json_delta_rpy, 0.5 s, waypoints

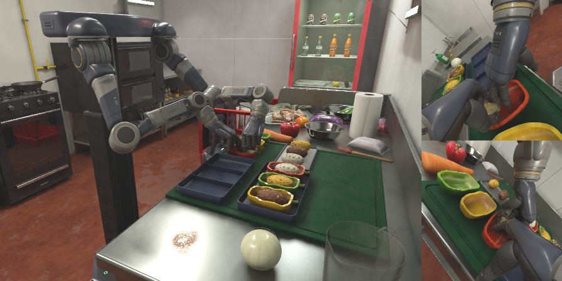R 467 52 913, 2 0 -100, 95 31 2, 96, tips 15 -12 123, 23 106 124, 6 106 125, -10 40 66, -21 39 60. L 552 69 926, -1 0 -100, -2 100 0, 10, tips 16 -30 124, 16 -64 125, 6 -45 63, -10 -43 56, -22 -42 50. Base. Camera 890 -904 1350, -43 83 -35, 89 46 -1

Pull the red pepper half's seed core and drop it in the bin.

{"right": {"position": {"x": -0.2, "y": -0.8, "z": 9.1}, "rotation": {"roll": -0.3, "pitch": 1.0, "yaw": 0.0}, "thumb": {"thumb_x": -0.2, "thumb_y": 0.3, "thumb_z": 0.1}, "index": {"index_x": -0.2, "index_y": 0.1, "index_z": 0.0}, "middle": {"middle_x": -0.2, "middle_y": -3.7, "middle_z": 0.8}, "ring": {"ring_x": 0.0, "ring_y": 0.1, "ring_z": -0.3}, "little": {"little_x": 0.3, "little_y": 0.0, "little_z": 0.0}}, "left": {"position": {"x": 6.9, "y": 0.5, "z": 45.3}, "rotation": {"roll": 0.0, "pitch": -0.1, "yaw": 0.0}, "grip": 0.00, "thumb": {"thumb_x": 0.5, "thumb_y": -11.9, "thumb_z": -3.6}, "index": {"index_x": 1.6, "index_y": 11.2, "index_z": -3.5}, "middle": {"middle_x": 0.0, "middle_y": 0.0, "middle_z": -0.1}, "ring": {"ring_x": -0.5, "ring_y": 0.5, "ring_z": 0.7}, "little": {"little_x": 0.4, "little_y": 0.0, "little_z": -0.1}}, "base": {"forward": -0.1, "left": 0.1, "turn_left": 0.0}}
